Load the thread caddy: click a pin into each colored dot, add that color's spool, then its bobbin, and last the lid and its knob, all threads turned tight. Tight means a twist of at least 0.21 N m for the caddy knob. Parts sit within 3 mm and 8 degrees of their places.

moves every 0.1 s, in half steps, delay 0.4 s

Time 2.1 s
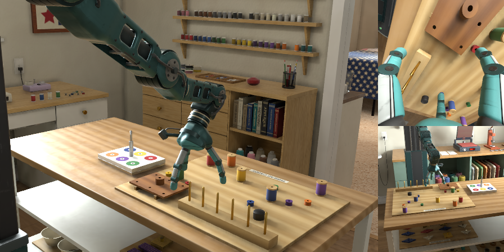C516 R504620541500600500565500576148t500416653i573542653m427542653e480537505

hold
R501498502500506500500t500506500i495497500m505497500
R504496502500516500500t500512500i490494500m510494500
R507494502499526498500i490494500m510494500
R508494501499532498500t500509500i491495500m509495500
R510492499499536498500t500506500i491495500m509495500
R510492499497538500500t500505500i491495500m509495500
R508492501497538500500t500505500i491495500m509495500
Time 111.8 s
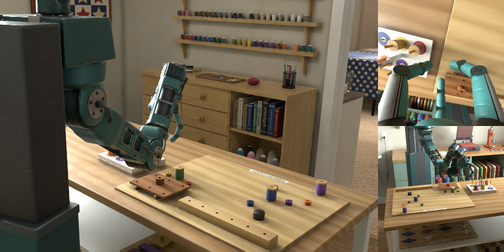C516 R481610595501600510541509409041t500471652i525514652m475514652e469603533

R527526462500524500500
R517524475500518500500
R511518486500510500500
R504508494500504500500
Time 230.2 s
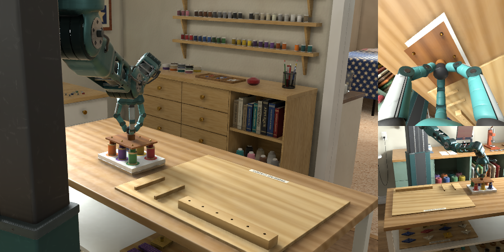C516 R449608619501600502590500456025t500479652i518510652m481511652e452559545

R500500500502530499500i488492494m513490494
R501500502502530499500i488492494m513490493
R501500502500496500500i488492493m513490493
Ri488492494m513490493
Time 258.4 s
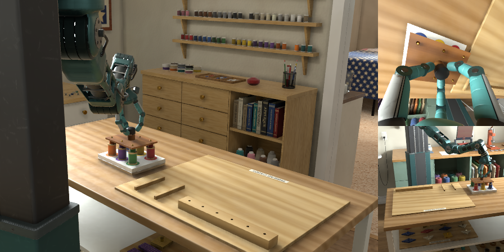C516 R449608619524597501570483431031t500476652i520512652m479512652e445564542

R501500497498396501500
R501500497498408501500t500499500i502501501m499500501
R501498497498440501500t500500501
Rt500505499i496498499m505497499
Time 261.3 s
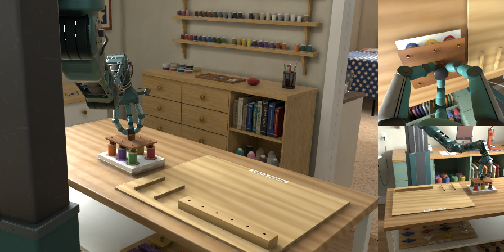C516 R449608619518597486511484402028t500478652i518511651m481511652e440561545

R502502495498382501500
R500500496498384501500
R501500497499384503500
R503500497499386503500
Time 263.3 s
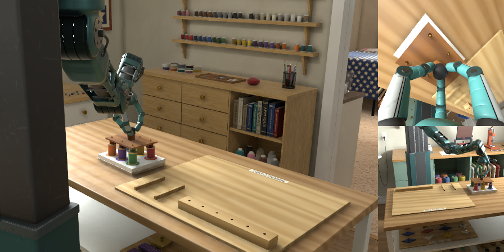C516 R449608619523597500572484432027t500477651i518510651m482511651e444564543

R500500504500516500500t500499500i501500500m499500500
R499500503500456500500t500498500m499501500
R498500501500410500500
R501502497499390498500i499500499
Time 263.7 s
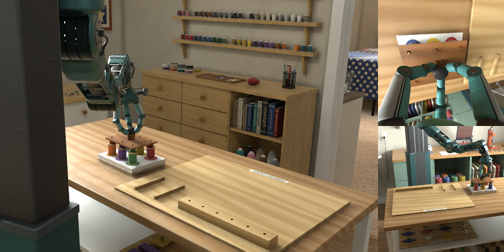C516 R449608619518597486511484402027t500478651i518510651m482511651e440561545

R502502495499386498500t500501500
R504500494498382501500t500501500
R503500497498382501500
R504500498499384503500i498499499m502499499
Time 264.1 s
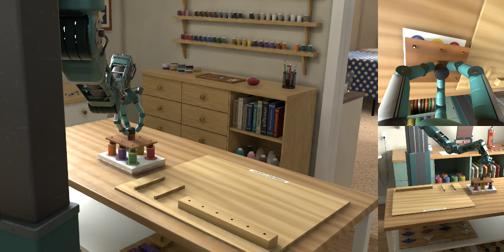C516 R449608619523597497558484420031t500476651i520512652m479512652e443564543

R503502497498386501500i499500500
R503500497498394501500
R504500498498402501500
R504500498498428501500t500498501i498499501m499501501
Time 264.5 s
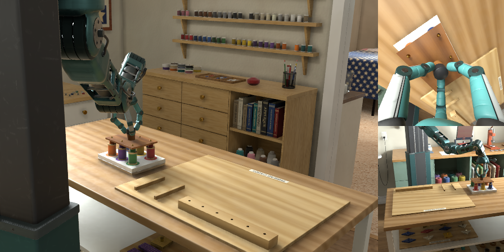C516 R449608619518597515598483492030t500476652i519511651m480512652e448561544

R501498497498466501500m498501501
R500500500498512501500i500500501
R498500501500556500500t500504499i497499499m504498499
R497500499500584500500t500506498i495497497m507496497
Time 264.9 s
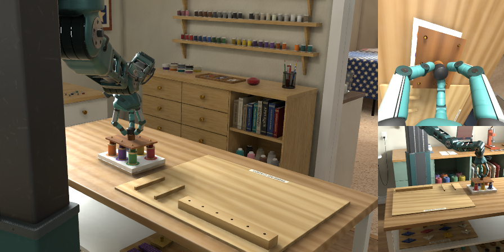C516 R449609619504597523581484556031t500475652i519511651m480512652e451547551

R496500500500600500500t500507498i494496497m508495497
R496500502500610500500t500507498i492495496m507496497
R496500502500614500500t500507497i491495496m509495496
R497500503500614500500
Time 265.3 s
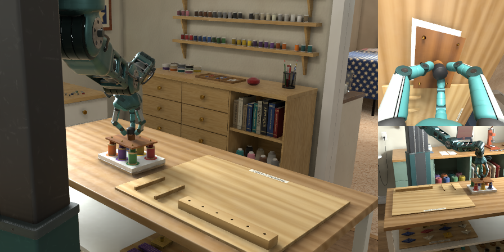C516 R449608619511597520595484528029t500476652i518511652m481511652e450555548

R497500503502614499500t500507497i491495496
R497500503502614499500t500508497i489494495m511494495
R500498504502614499500t500509496i488493494m513493494
R500498504502606499500t500510496i487493493m513493494
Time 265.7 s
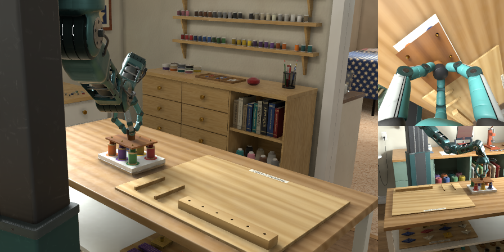C516 R449609619522598505584484449027t500478652i518510651m481511651e446563543

R498498505502566499500
R498498505502524499500
hold
hold
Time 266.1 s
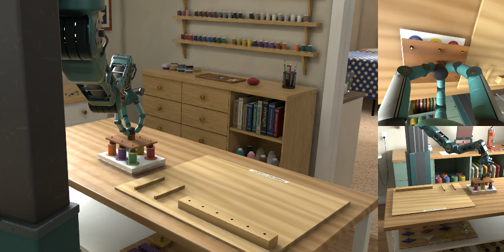C516 R449609619519597488520484403026t500478651i517510651m482511651e441562544

R499502503500500500500
hold
hold
Ri486493493m514494493
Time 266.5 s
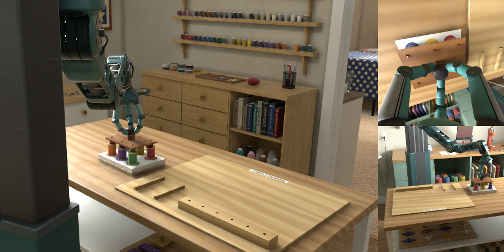C516 R449609619517598487509485402026t500478651i518510651m482511651e440561545

Rt500507497i488494494m512495495
R499500503t500503499i495497498m505498498
R498498505497494499500t500499500i501500500m499500500
R497498503497460499500t500499500
R498498501500416500500t500499500i501500500m499501500
R500500496500392500500t500499500
R502500495500386500500
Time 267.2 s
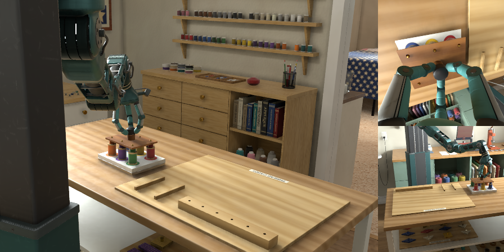C516 R449609619517598487509485402027t500478652i518510652m481511651e440561545

R502500495498384501500
R503502497498382501500
R504502498498382501500i499499499
R503500497498386501500t500501500
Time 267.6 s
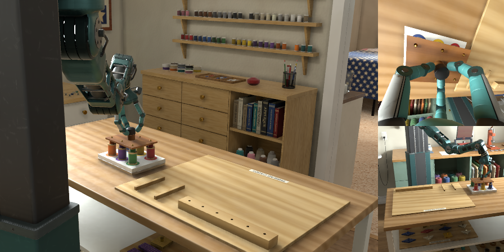C516 R449608619523597499563484424031t500477652i521512652m479512652e444565542

R503498497498392501500m501499500
R504498498498402501500
R502500499500422500500t500499501i502501501m502499501
R502500499500458500500m503498501
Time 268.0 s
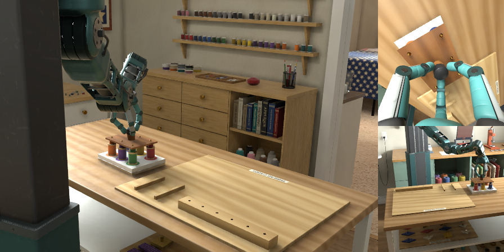C516 R449609619516597516599484499031t500476652i519511652m479512652e449558546

R500500500500502500500m499500500
R498498501500548500500t500505498i495497498m504498498
R496500502500580500500t500508496i491495496m507496496
R496500502500598500500t500506498i493496498m505497498
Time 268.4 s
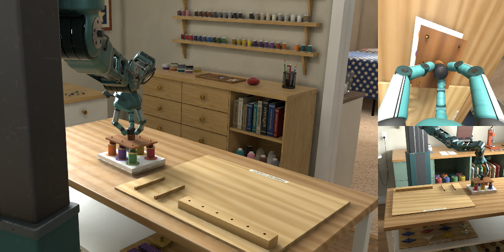C516 R449609619503597522580484558031t500475652i520512652m480512652e451546551

R496500502500608500500t500505498i494497497m506496497
R496500502501614502500t500506498i493496497m508495496
R497500503503614501500t500507498i492496497m509495496
R497500503502614499500t500507497i491495496m510494495
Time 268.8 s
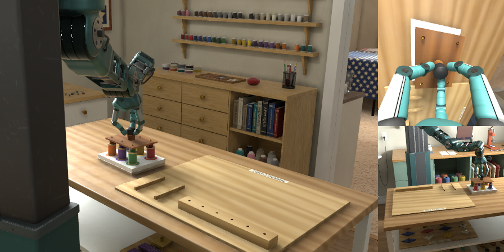C516 R449609619514597518598484513027t500477652i518511651m481511651e450557546

R498500505500616500500t500508497i490494496m511493495
R500500504500614500500t500509496i489494494m512493494
R500500504500610500500t500508497i490495495m511494495
R500500504502576499500t500503499i496498498m505497498
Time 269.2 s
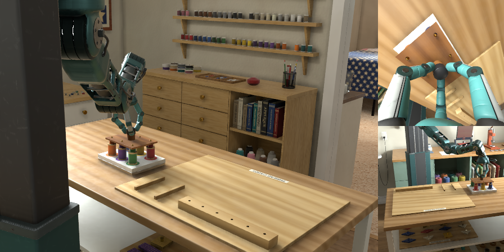C516 R449609619522597504581484444027t500477652i518510651m482511651e445564542

R500500504501528497500t500499500i501500500m499500500
R499500503499468498500t500498500
R497500499500418500500i501500500m499500500
R500502496500390500500
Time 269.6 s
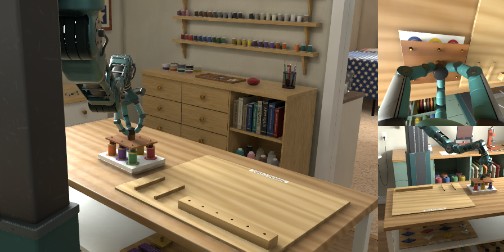C516 R449609619518598487516484403026t500478651i518510651m482511651e440561545

R502500495500384500500
R503500497498384501500
R503502497498382501500
R503500497498384501500
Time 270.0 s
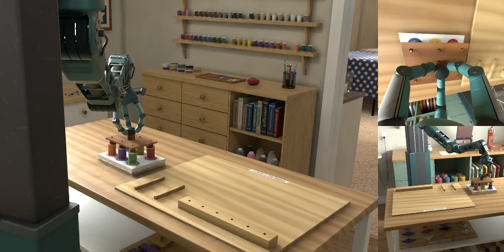C516 R449609619522597494546485413031t500476652i521512652m480512652e443564542

R503500497498386501500
R504500498498392501500
R504500498498400501500
R503498497498420501500t500498501i498499501m503498501
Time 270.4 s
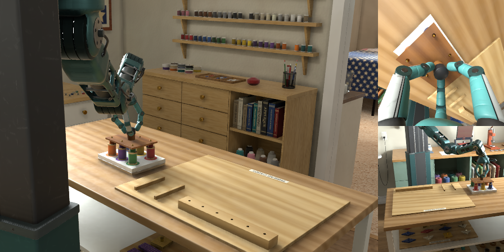C516 R449609619520597513596484478031t500476652i520512652m479512652e448561544

R501498497498458501500m499501501
R500500500500502500500i497498501
R498502501500548500500t500504499i496498498m504498498
R496502500500580500500t500508497i492495495m510494495
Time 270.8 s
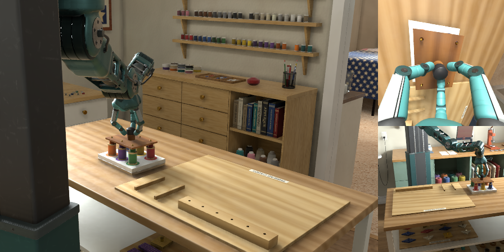C516 R449609619506597522585484550032t500475652i520511652m480512652e451548551

R496500500500598500500t500510496i490494494m513493494
R496500502500608500500t500509496i489493494m512493494
R496498502501614502500t500510496i487493493m513492493
R496498502503616501500t500506498i492495496m510495496
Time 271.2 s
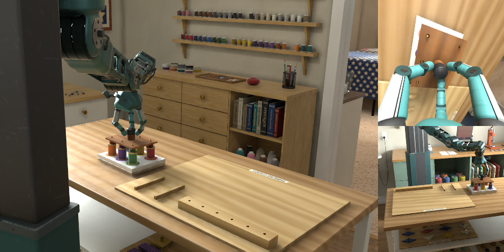C516 R449609619508597521591484539030t500475652i518511652m481511652e450554548

R497498503502614499500
R497498503502614499500t500507497i490494495m511494495
R498498505502614499500t500509497i488494494m513493494
R498498505502610499500t500509496i488493494m514493493
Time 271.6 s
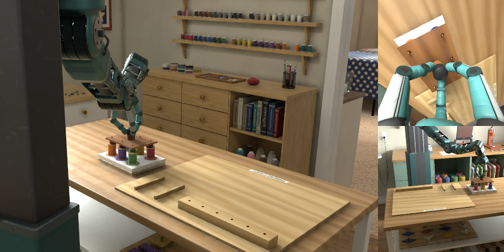C516 R449609619520598508591484462026t500477651i517510651m482511651e446563543

R499498507502576499500
R498498505501532497500m514493493
Rt500508497m514493493
hold
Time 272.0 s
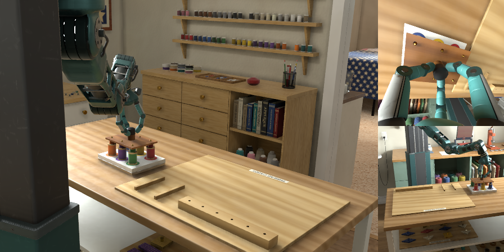C516 R449609619520598490532484407026t500477651i517510651m482511652e441562544

R499502503500500500500
hold
Ri487493494m514493494
R499500503i487493494m514494494
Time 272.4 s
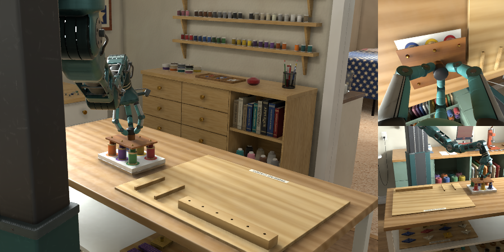C516 R449609619517597486509484402026t500478651i518510652m482511651e440561545

Ri488494494m513494494
Rt500504498i494497497m507497497
R500498504500496500500t500499500i500500499m501500500
R497496503500468500500i501500500m499500500
R498498501499424498500t500499500
R499498498499394498500
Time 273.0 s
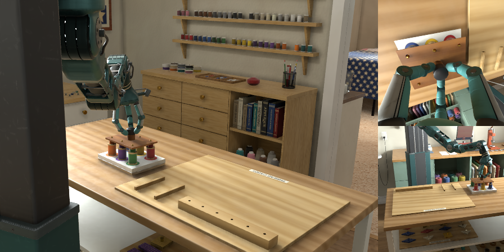C516 R449609619517598486508484402027t500477651i518510652m482511652e440561545

R503500497500384500500
R503500497500384500500t500501500
R503500497498384501500
R504500498498384501500i498499499
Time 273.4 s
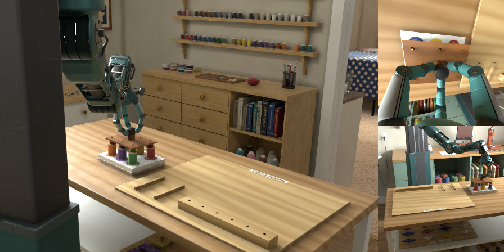C516 R449609619522597495552484416031t500476651i521512652m480512652e442564543

R504500498498384501500i498499499
R504500498498392501500
R504500498498402501500
R504500498498414501500t500498501i501501501m499500500
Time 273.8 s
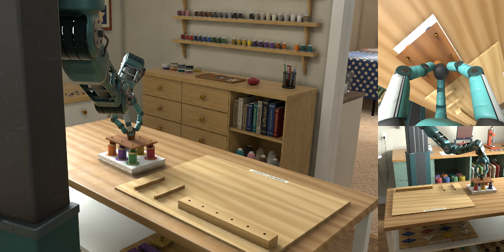C516 R449609619519597514597484484030t500476651i520511652m480512652e448561544

R504500498500448500500t500503499i496498498m505497498
R501500497500488500500t500507497i491495496m509494496
R498502501500536500500t500506498i493496497m508496497
R498500501500572500500t500507498i492495497m508496497
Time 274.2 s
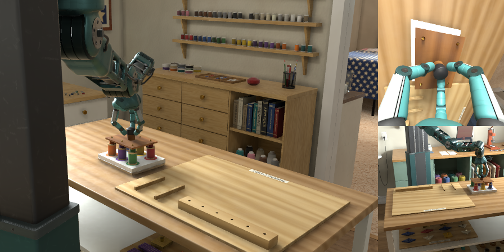C516 R449609619505597522583484553030t500476652i519511652m480512652e451548551

R498500501500594500500t500508497i491495496m509495496
R496500502500606500500t500507497i492495496m508495496
R496500502500612500500t500508497i490494496m510494496
R497500503500614500500t500507497i492495496m508495496
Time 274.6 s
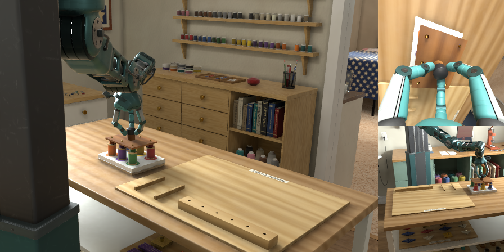C516 R449609619509597521592484537028t500476652i518511651m481511651e451553548

R497500503502614499500t500507498
R497500503502614499500
R500500504502614499500
R500500504502614499500t500508497i491494496m510494495
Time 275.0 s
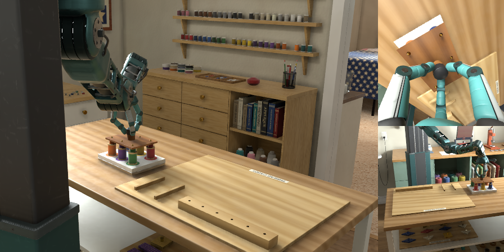C516 R449609619522597505584483449028t500476652i518510651m481511652e446563543

R500500504502588499500t500504499i495497498m505497498
R500500504502542499500t500499500i500500501m501500500
R499500503500486500500i501500500m499500500
R497500499500430500500t500498500
